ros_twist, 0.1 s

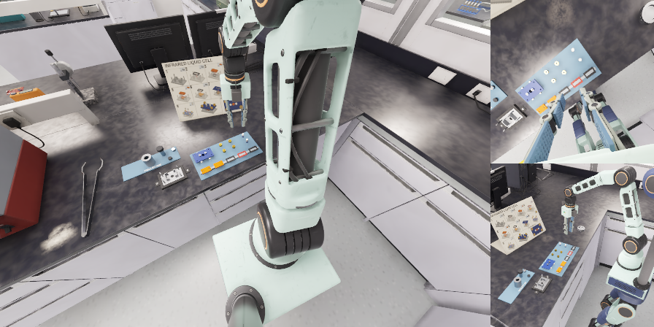R 478 -51 1065, 0 0 -100, -26 -97 0, 34. Base. Camera -14 109 1529, 52 -20 -83, -37 -93 0

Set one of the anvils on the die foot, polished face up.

twist: {linear: {x: 0.093, y: 0.215, z: -0.037}, angular: {x: 0.01, y: -0.01, z: -0.35}}
gripper: {position: 0.034}
cmd_vel: {linear: {x: 0.000, y: 0.000}, angular: {z: 0.00}}
